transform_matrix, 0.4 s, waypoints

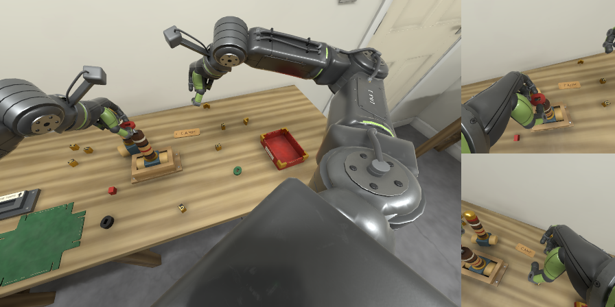R 483 -255 235, 16 35 -92, 91 -42 -1, 29, tips 16 17 107, 16 78 108, 6 43 74, -10 40 66, -21 39 60. L 517 -68 210, -8 -38 -92, -98 21 0, 14, tips 17 -26 106, 17 -65 108, 6 -45 65, -10 -42 58, -22 -41 52. Base. Head -41 53. Camera 78 -51 549, 45 -39 -80, -66 -75 0
right matrix: 0.393 0.906 0.158 0.483 0.834 -0.423 0.354 -0.255 0.387 -0.008 -0.922 0.235; gripper: 0.029; thumb: 0.016 0.017 0.107; index: 0.016 0.078 0.108; middle: 0.006 0.043 0.074; ring: -0.010 0.040 0.066; little: -0.021 0.039 0.060
left matrix: -0.193 -0.978 -0.076 0.517 -0.903 0.208 -0.377 -0.068 0.385 -0.004 -0.923 0.210; gripper: 0.014; thumb: 0.017 -0.026 0.106; index: 0.017 -0.065 0.108; middle: 0.006 -0.045 0.065; ring: -0.010 -0.042 0.058; little: -0.022 -0.041 0.052
base: 0.000 0.000 0.000
head: -0.724 0.931

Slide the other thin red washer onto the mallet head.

right matrix: 0.393 0.906 0.158 0.483 0.834 -0.423 0.354 -0.255 0.387 -0.007 -0.922 0.236; gripper: 0.030; thumb: 0.015 0.016 0.107; index: 0.016 0.079 0.107; ring: -0.010 0.040 0.065
left matrix: -0.214 -0.973 -0.082 0.516 -0.897 0.229 -0.378 -0.075 0.386 -0.007 -0.922 0.198; gripper: 0.011; thumb: 0.017 -0.027 0.106; index: 0.018 -0.062 0.106; ring: -0.010 -0.041 0.058; little: -0.021 -0.041 0.052
base: 0.000 0.000 0.001
